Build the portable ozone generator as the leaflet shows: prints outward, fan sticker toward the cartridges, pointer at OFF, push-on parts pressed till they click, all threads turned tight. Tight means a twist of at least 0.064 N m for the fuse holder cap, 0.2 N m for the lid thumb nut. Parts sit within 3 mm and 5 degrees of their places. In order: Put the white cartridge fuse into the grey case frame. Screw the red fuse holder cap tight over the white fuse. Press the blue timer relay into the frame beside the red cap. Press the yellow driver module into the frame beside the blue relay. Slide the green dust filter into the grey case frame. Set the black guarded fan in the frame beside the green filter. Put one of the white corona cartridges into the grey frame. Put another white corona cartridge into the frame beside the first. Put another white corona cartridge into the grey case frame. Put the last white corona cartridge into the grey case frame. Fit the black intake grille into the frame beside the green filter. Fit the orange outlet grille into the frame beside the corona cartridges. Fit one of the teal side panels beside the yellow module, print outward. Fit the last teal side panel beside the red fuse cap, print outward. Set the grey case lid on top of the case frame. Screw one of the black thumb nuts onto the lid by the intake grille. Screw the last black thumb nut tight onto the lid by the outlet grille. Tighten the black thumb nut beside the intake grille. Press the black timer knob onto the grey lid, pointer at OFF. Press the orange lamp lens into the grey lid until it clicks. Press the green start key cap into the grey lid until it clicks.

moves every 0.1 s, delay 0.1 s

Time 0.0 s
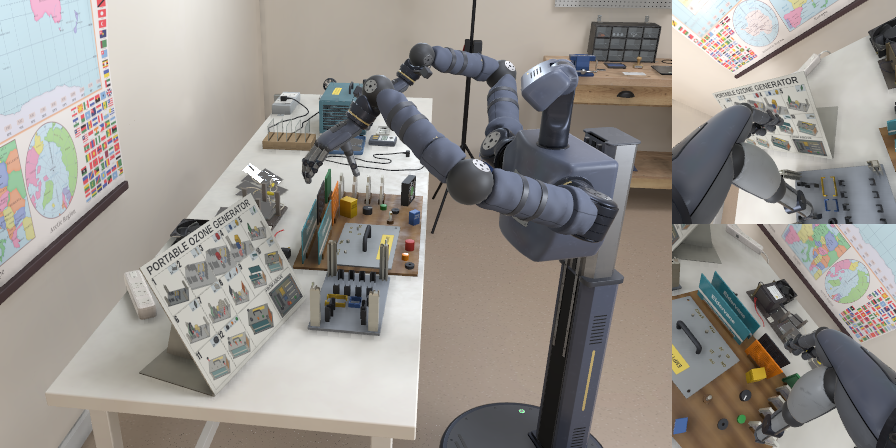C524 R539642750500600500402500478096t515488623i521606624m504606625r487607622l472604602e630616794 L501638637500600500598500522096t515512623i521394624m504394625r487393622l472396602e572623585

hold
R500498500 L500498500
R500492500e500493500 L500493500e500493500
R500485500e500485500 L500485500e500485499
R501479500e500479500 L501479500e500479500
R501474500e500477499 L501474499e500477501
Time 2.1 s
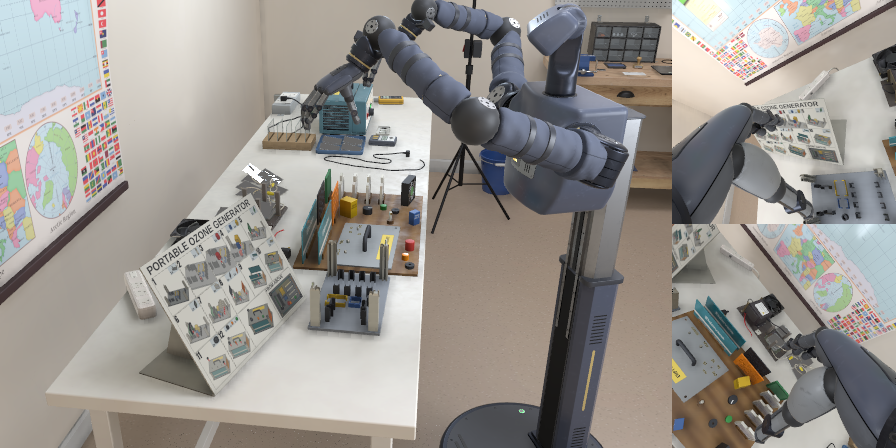C524 R539610750500600500402500478096t515488623i521606624m504606625r487607622l472604602e630584794 L501606637500600500598500522096t515512623i521394624m504394625r487393622l472396602e572591585

hold
B500500499
B500500495
B500500489
R500500500 B500500481
B500500475
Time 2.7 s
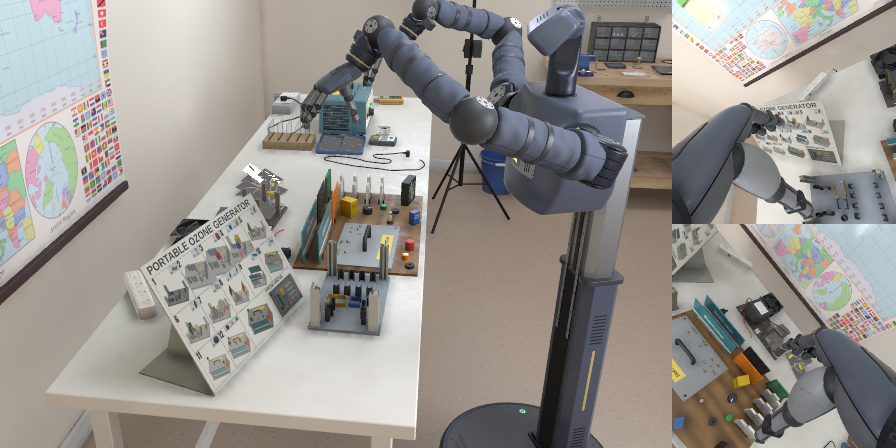C524 R540610752500600500402500479096t515488623i521606624m504606625r487607622l472604602e631584794 L500606639500600500598500520096t515512623i521394624m504394625r487393622l472396602e571591586

R501500501 L500500502 B500500469
B500500463
R501500501 B500500457
B500500452
L501499501 B500500447
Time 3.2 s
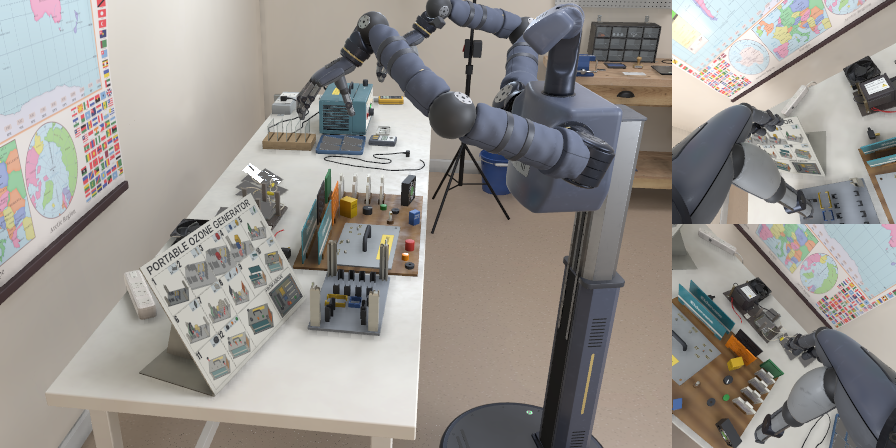C524 R551610765500600500400500492096t515488623i521606624m504606625r487607622l472604602e647584796 L497606658500600500600500508096t515512623i521394624m504394625r487393622l472396602e561591597

R501499500 B500500442
B500500437
B500500433
B500500429
R501500500 B500500426
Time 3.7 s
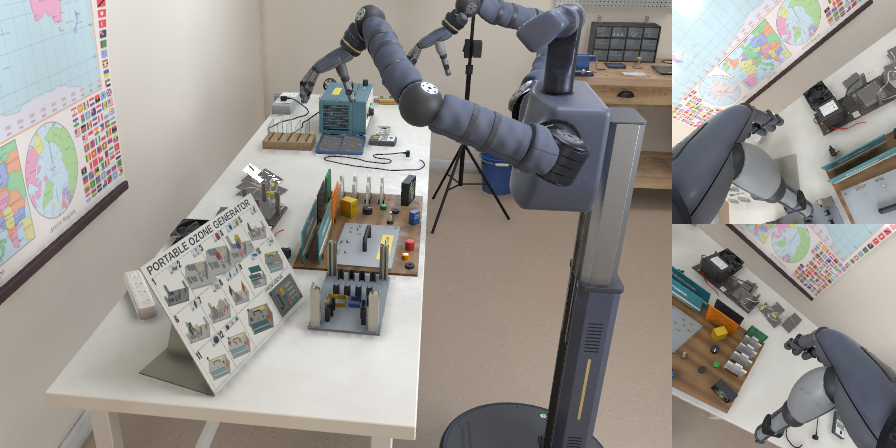C524 R575610784500600500401500514096t515488623i521606624m504606625r487607622l472604602e675584793 L498606692500600500599500486096t515512623i521394624m504394625r487393622l472396602e547591619

L501500500 B500500422
B500500420
B500500418
B500500416
L500499500 B500500414
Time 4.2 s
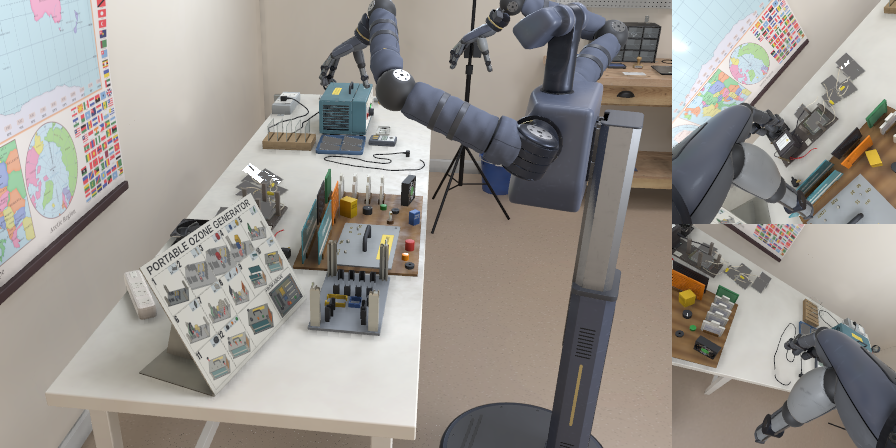C524 R611610801500600500409500542096t515488623i521606624m504606625r487607622l472604602e710584781 L511606735500600500591500458096t515512623i521394624m504394625r487393622l472396602e537591650

B500500414
B500500414
B500500414
B500500414
B500500415
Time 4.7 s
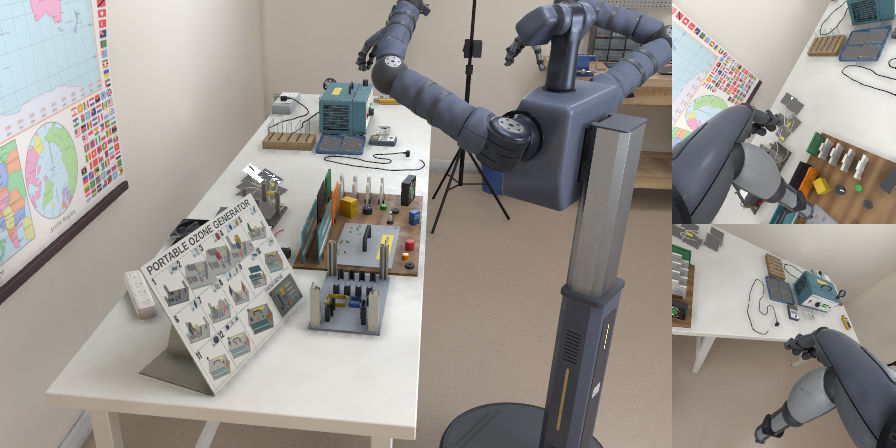C524 R655610807500600500427500569096t515488623i521606624m504606625r487607622l472604602e742584756 L539606775500600500573500431096t515512623i521394624m504394625r487393622l472396602e537591687

L500500499 B500500417
B500500420
B500500423
B500500426
B500500429
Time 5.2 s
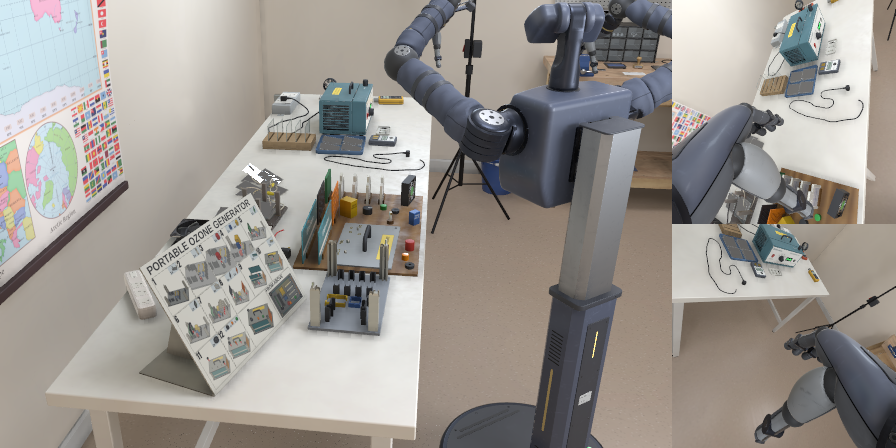C524 R696610799500600500451500587096t515488623i521606624m504606625r487607622l472604602e763584724 L576606804500600500549500413096t515512623i521394624m504394625r487393622l472396602e547591720

B500500433
B500500437
B500500442
B500500447
L498500499 B500500453
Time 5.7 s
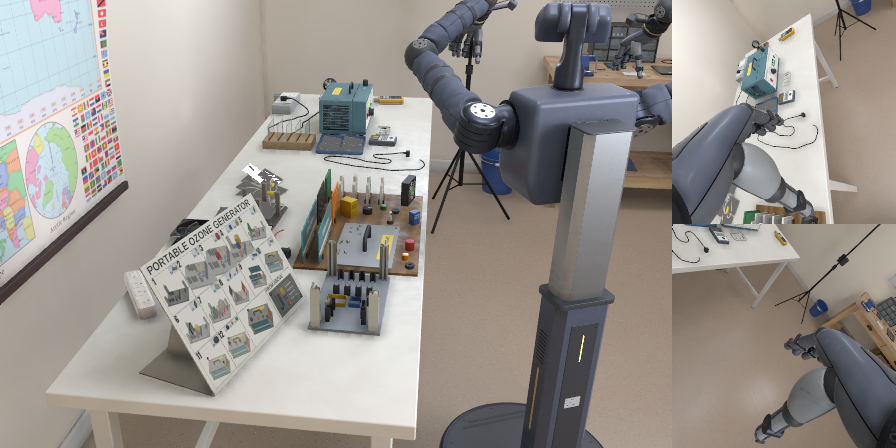C524 R726610783500600500474500597096t515488623i521606624m504606625r487607622l472604602e773584695 L611606818500600500526500403096t515512623i521394624m504394625r487393622l472396602e563591744

B500500458
B500500464
B500500470
R499500501 B500500477
B500500483
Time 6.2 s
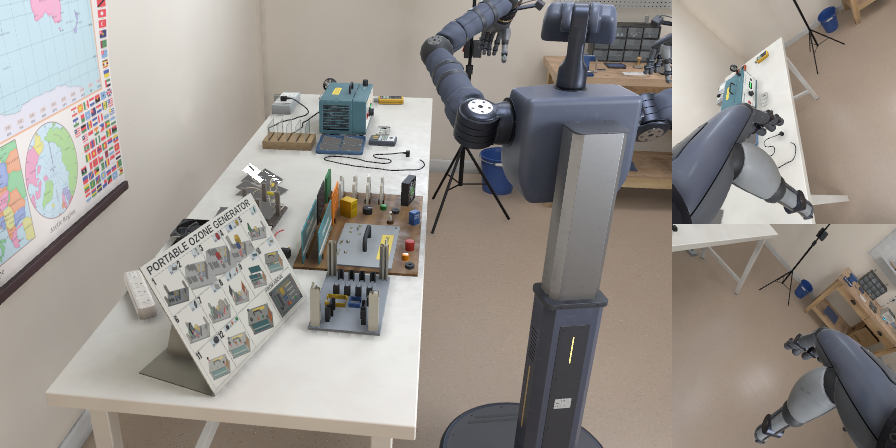C524 R742610771500600500489500599096t515488623i521606624m504606625r487607622l472604602e776584676 L634606822500600500511500401096t515512623i521394624m504394625r487393622l472396602e574591756

R498499501 L498500500 B500500489
B501500495
B506500499
B518500500
B533500500
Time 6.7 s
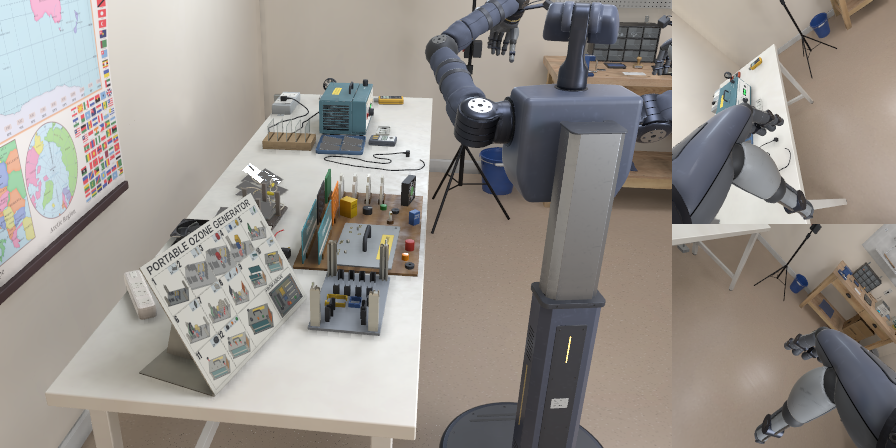C524 R745610768500600500493500600096t515488623i521606624m504606625r487607622l472604602e776584672 L639606822500600500507500400096t515512623i521394624m504394625r487393622l472396602e577591760

B545500500
B554500501
B560500501
B562500500
B559500500
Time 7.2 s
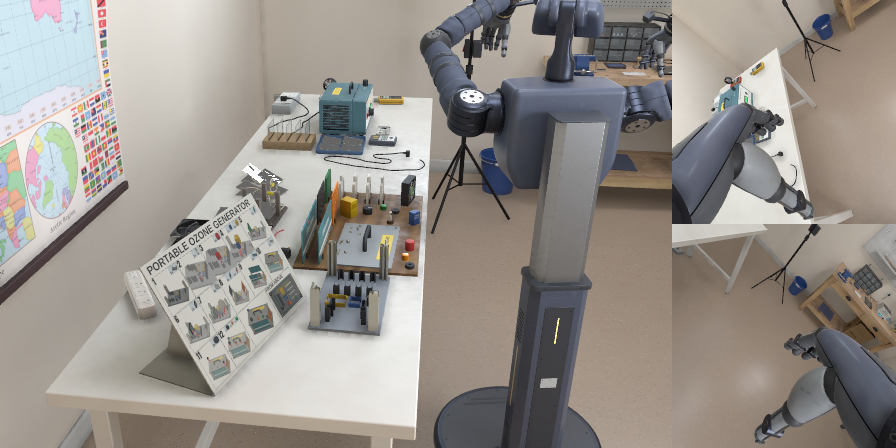C524 R744610793500600500493500600096t515488623i521606624m504606625r487607622l472604602e774584697 L637606848500600500507500400096t515512623i521394624m504394625r487393622l472396602e575591784

B553500500
B544500500
B533500500
B519500500
B506500501
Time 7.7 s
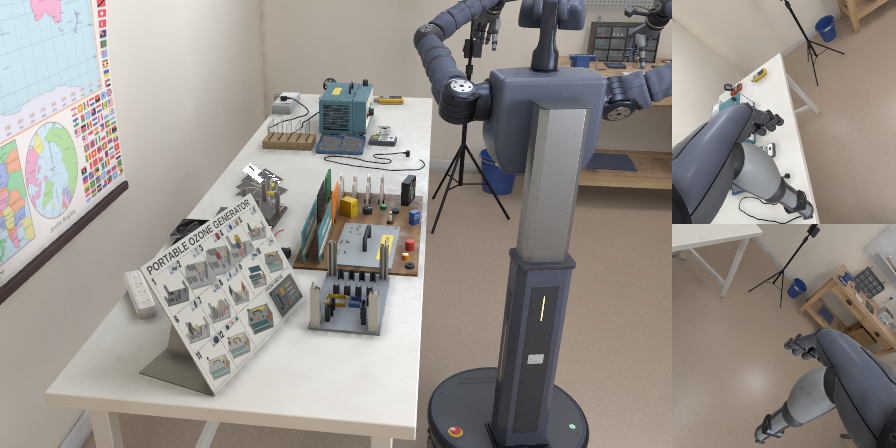C524 R741611820500600499493501600096t515488623i521606624m504606625r487607622l472604602e772584723 L635607875500600499507499400096t515512623i521394624m504394625r487393622l472396602e574591810

R500498493 B500500507
B499500515
B499500525
L497502504 B500500533
R497501505 B500500541
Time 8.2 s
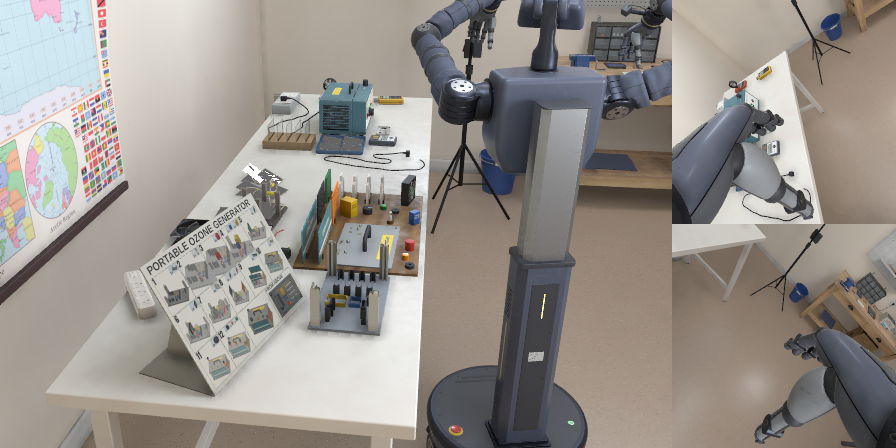C524 R738610823500600500489500599096t515488623i521606624m504606625r487607622l472604602e772584729 L629605873500600500511500401096t515512623i521394624m504394625r487393622l472396602e570591809

L497501502 B500500548
B500500555
B500500561
B500500567
R499500501 L499500500 B500500572
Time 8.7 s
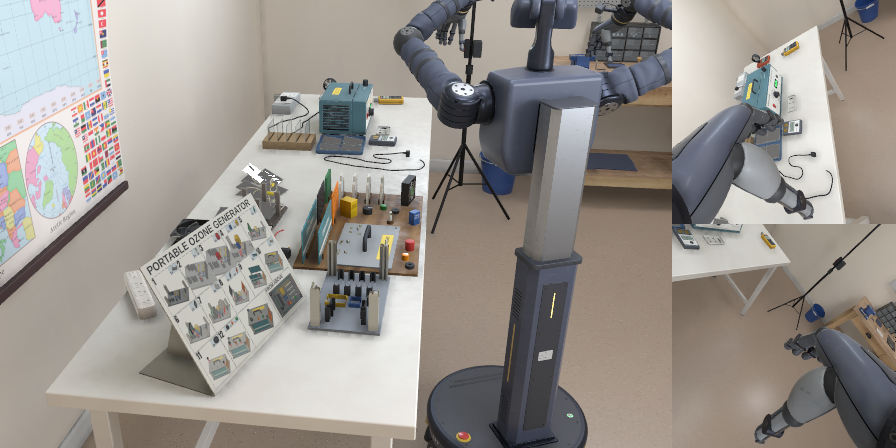C524 R717610839500600500470500595096t515488623i521606624m504606625r487607622l472604602e768584753 L600606868500600500530500405096t515512623i521394624m504394625r487393622l472396602e555591793

B500500576
B500500579
B500500581
L499499498 B500500583
B500500583
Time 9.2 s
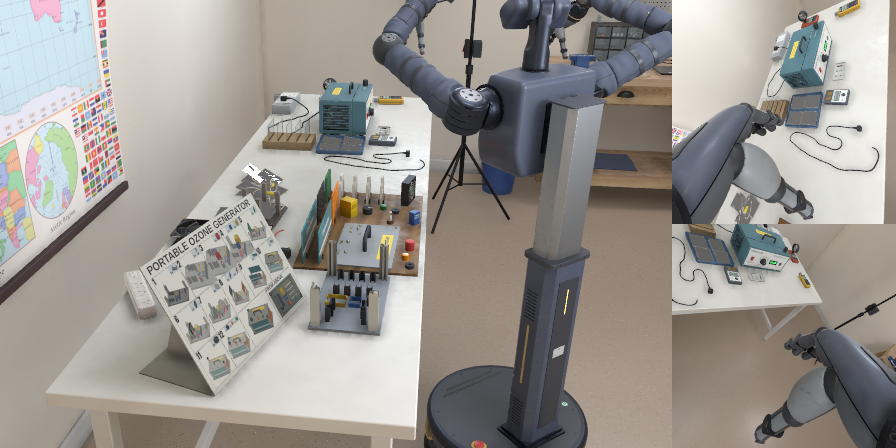C524 R680610855500600500444500583096t515488623i521606624m504606625r487607622l472604602e754583787 L561606850500600500556500417096t515512623i521394624m504394625r487393622l472396602e539591764

B500500583
R499500500 B500500582
B500500580
B500500576
B500500572
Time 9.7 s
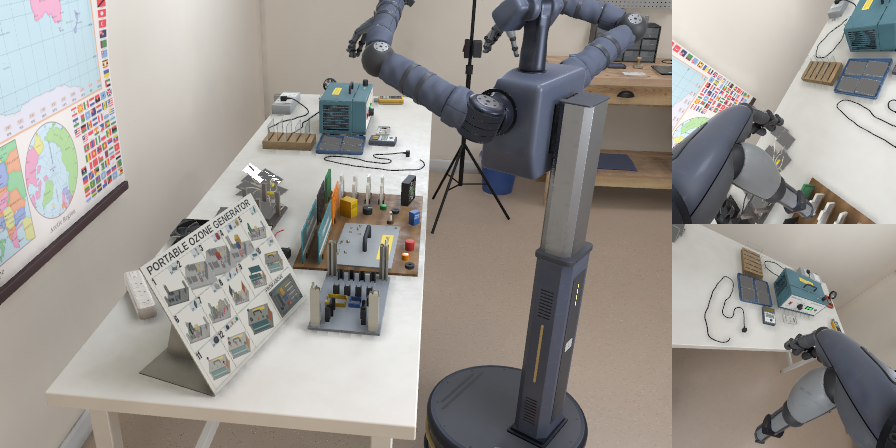C524 R638610860500600500422500562096t515488623i521606624m504606625r487607622l472604602e730583817 L526606818500600500578500438096t515512623i521394624m504394625r487393622l472396602e531591730

B500500568
R502500500 B500500562
L501500501 B500500555
B500500548
B500500542
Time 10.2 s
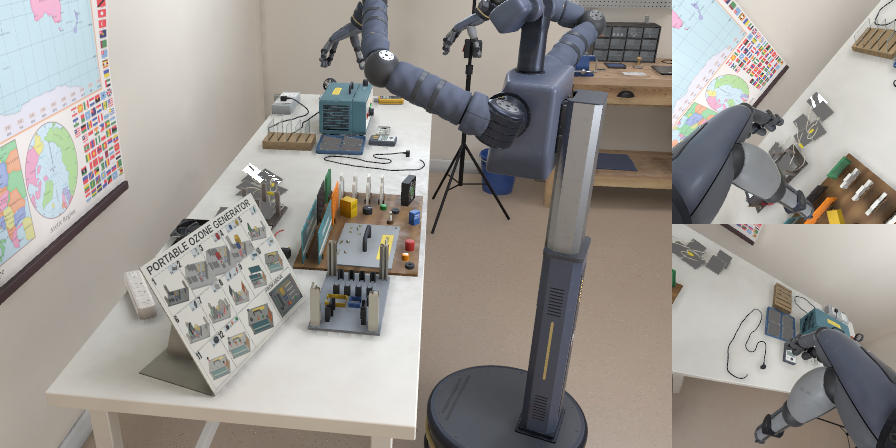C524 R606610853500600500409500542096t515488623i521606624m504606625r487607622l472604602e705583834 L507606786500600500591500458096t515512623i521394624m504394625r487393622l472396602e533591702

B500500534
L501500501 B500500525
R501500501 B500500516
R502500501 L502499502 B500500508
R502500501
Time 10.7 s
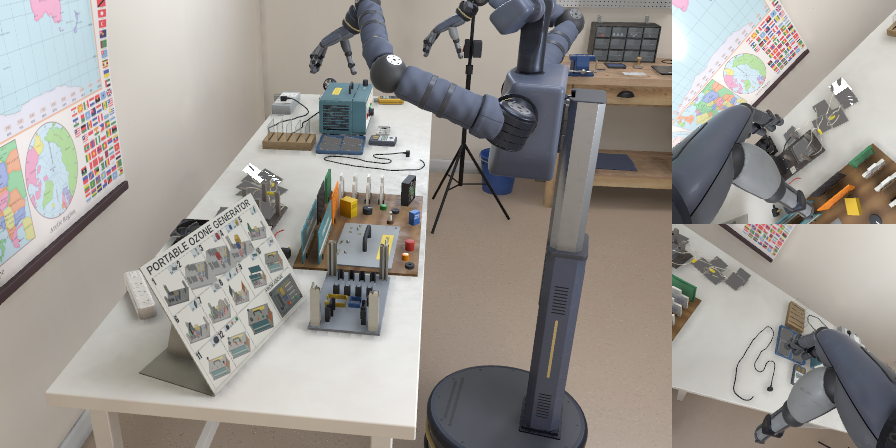C524 R591610848500600500405500531096t515488623i521606624m504606625r487607622l472604602e691584840 L500606770500600500595500469096t515512623i521394624m504394625r487393622l472396602e536591689

hold
L500500500
hold
hold
hold
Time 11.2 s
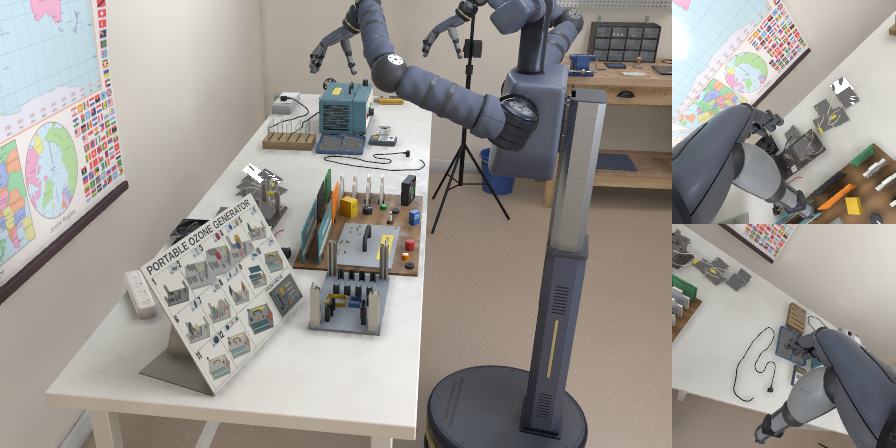C524 R591610848500600500405500530096t515488623i521606624m504606625r487607622l472604602e691584840 L500606770500600500595500470096t515512623i521394624m504394625r487393622l472396602e536591689

hold
hold
Lr500504501
Li501500500m501500500r500524499l501512505
Li502500500m502500500r501558481l504543504
Lr502560455l507563481
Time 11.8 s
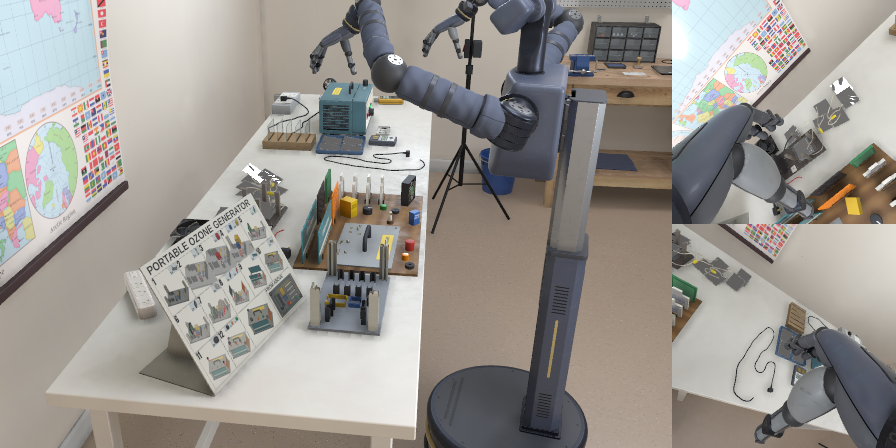C524 R591610848500600500405500530096t515488623i521606624m504606625r487607622l472604602e691584840 L500606770500600500595500470096t515512623i522394624m504394625r487408622l472402605e536591689

Li502500500r503540449l506551455
Ll503523457
Ll500502476
Ll500500494
L502500498500501500500t500495501i500509501m500506500r500499496l500500496
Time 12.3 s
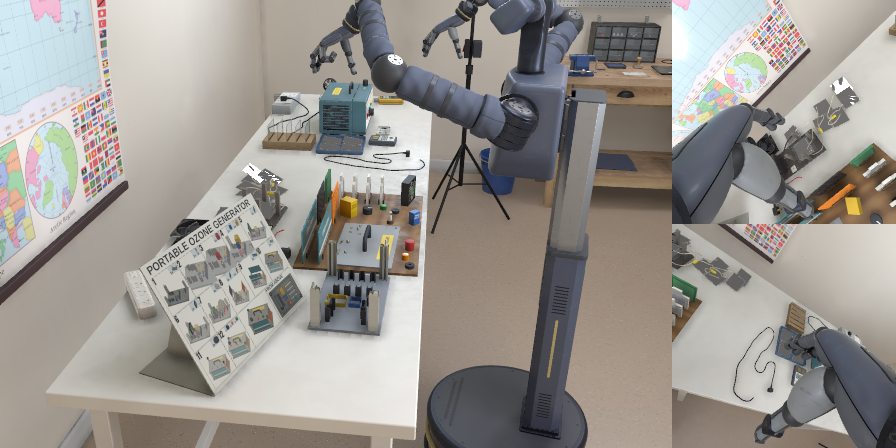C524 R591610848500600500405500530096t515488623i521606624m504606625r487607622l472604602e691584840 L500606770500600500595500470096t515512623i524395624m506394625r490461569l478461563e536591689

L509501494500503500500t500488501i500515501m500512500
L517505488500506500500i500514500m500512500
L527514481500510500500t500487500i500511500m500512500
L533524476500514500500t500487500i500512500m500512500
L535532475500517499500t500486500i500513500m500512500
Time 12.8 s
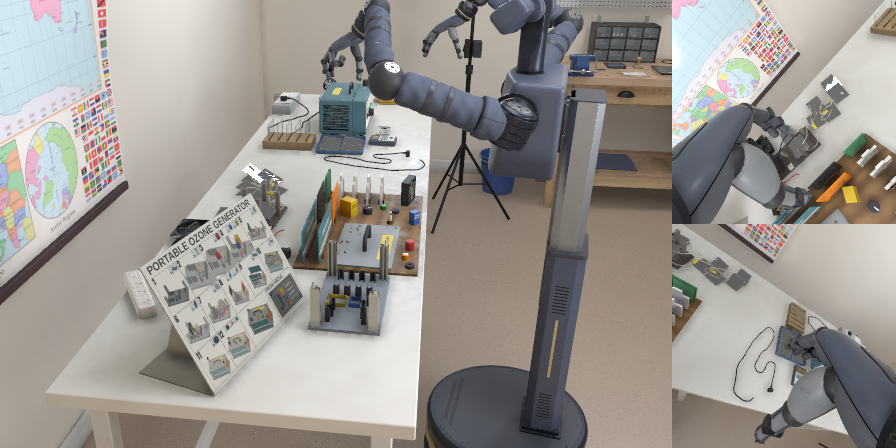C524 R591610848500600500405500530096t515488623i521606624m504606625r487607622l472604602e691584840 L509610764499600500591501459072t515498624i524412625m506409625r490460566l478461560e534594681

L534536476500519499500t500487500i500512500m500512500e494526461
L532539478500520499500t500489500i500512500m500512500e497526463
L530540481500520499500t500490500i500512500m500512500
L527540483499520499500t500491500i500508500m500512500
L524541484499519500500t500491500i500505500m500510500
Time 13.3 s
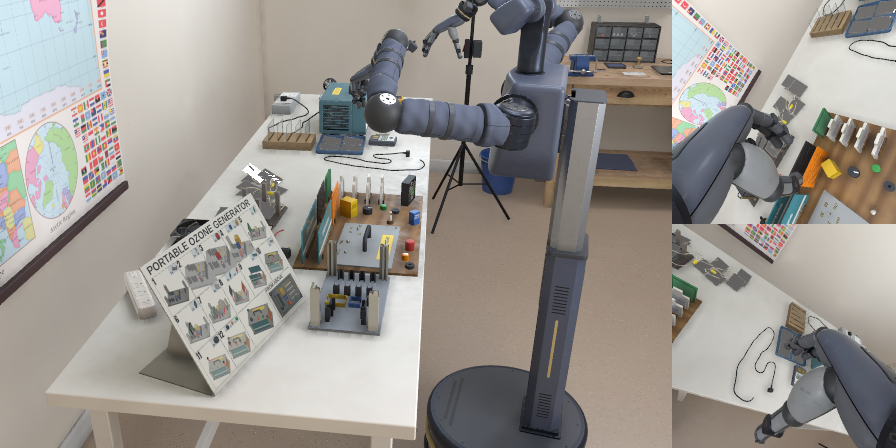C524 R591610848500600500405500530096t515488623i521606624m504606625r487607622l472604602e691584840 L527630752500600500571501430035t515480624i524432625m506428625r490460566l478461560e531608661

L521543485500519500500t500492500i500503500m500505500
L519544487500520499500t500497500m500503500
L517545488500520499500t500501500
L516547489500519499500t501492498i499505499m500506498r500500499l501500499
L514549490500519499500t500499500i500501500m500501500r499500500l501500500e511526478
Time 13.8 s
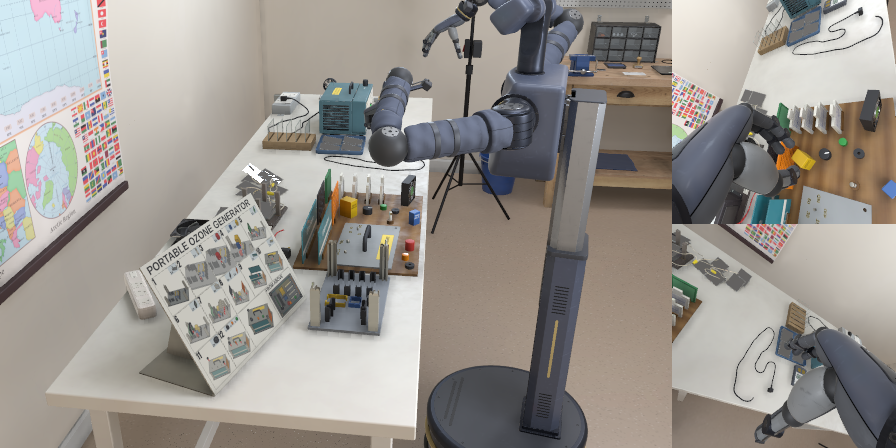C524 R591610848500600500405500530096t515488623i521606624m504606625r487607622l472604602e691584840 L537654745500600500542500409022t515473624i524436625m506436625r490460566l478461560e534625647

L512551492500519500500t501491498i499504499m500504499r500500499l500500499e511523482
L510552493500519500500t499502501i500498501m500498501r500500501l500500501
L508553495500518500500i500498500
L505553496500517500500
L503548497500514500500
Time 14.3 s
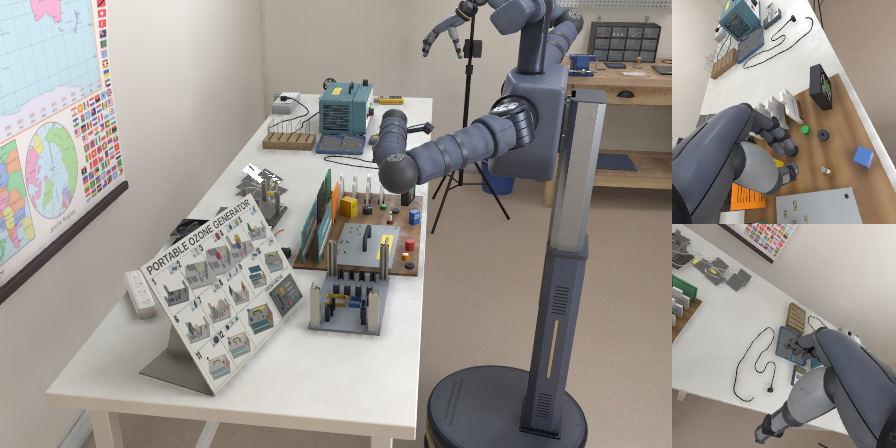C524 R591610848500600500405500530096t515488623i521606624m504606625r487607622l472604602e691584840 L543682741500600500508500400017t515469624i523437625m506437625r490460566l479461560e540639638

L502535499501509500500
L501522500501505500500l500500499
L500510500500503500500
hold
hold
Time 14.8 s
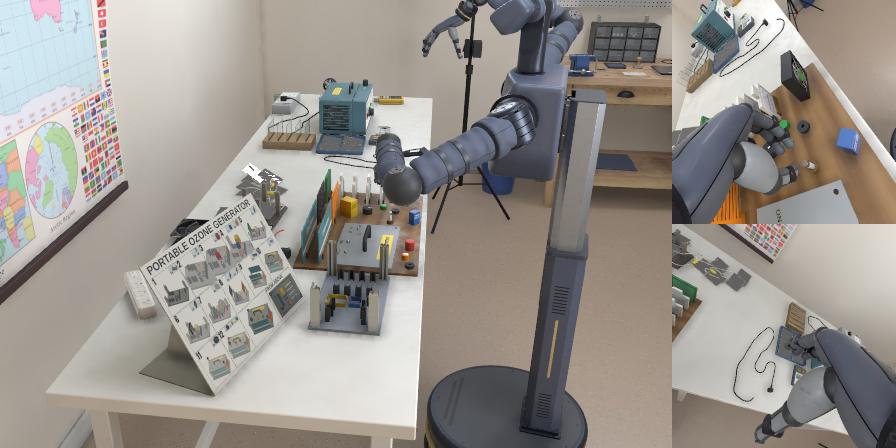C524 R591610848500600500405500530096t515488623i521606624m504606625r487607622l472604602e691584840 L544695741500600500495500400019t515470624i523436625m506437625r490460566l478461559e543646637

L500509498500499500500
L500518497
L500524497
L500525498
L500522499
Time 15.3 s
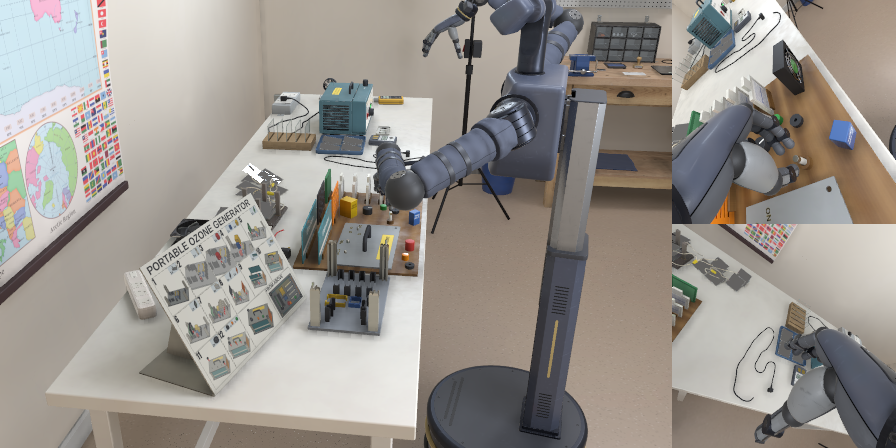C524 R591610848500600500405500530096t515488623i521606624m504606625r487607622l472604602e691584840 L544703740500600500495500400019t515470624i523436625m506437625r490460566l478461559e544649637

L500516500
L500509500
hold
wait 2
Lt500494500i500504500m500505500
hold
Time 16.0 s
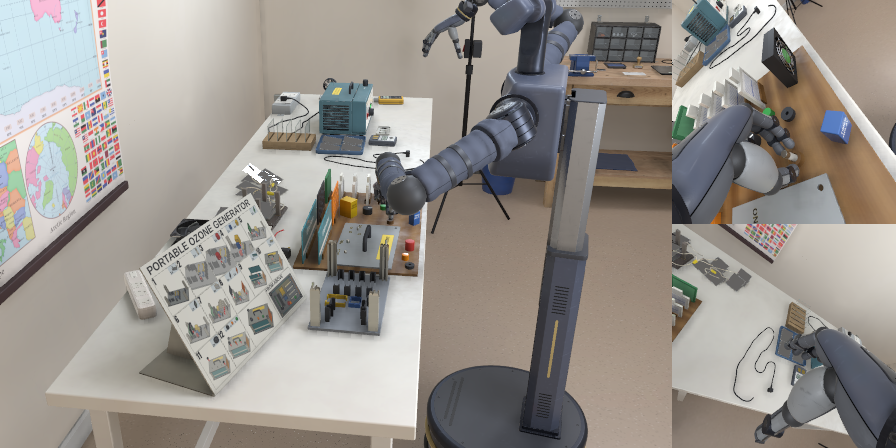C524 R591610848500600500405500530096t515488623i521606624m504606625r487607622l472604602e691584840 L544709740500600500495500400019t515470624i523436625m506437625r490460566l478461559e545652637

Li500504500m500505500
Lt500496500i500504500m500504500
Lt500497500i500504500
Lt500497499i500501500m500502499r500500499
Lt501492497i500503499m500504498r500500498l501500499
